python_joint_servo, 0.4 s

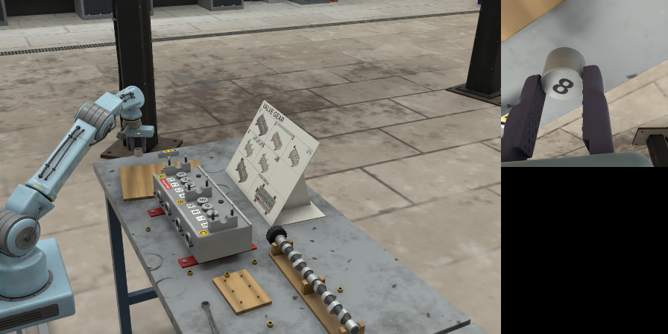R joints -32 55 33 54 -55 93 -30, 526 471 66, 0 -1 -100, -88 48 0, 31. Torso joints 438. Base. Camera 72 -1447 922, 40 81 -43, 90 -44 1
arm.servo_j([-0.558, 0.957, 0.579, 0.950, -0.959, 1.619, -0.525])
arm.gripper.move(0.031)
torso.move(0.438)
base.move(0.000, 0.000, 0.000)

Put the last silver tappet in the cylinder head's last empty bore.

arm.servo_j([-0.333, 0.752, 0.639, 1.238, -0.893, 1.549, -0.636])
arm.gripper.move(0.001)
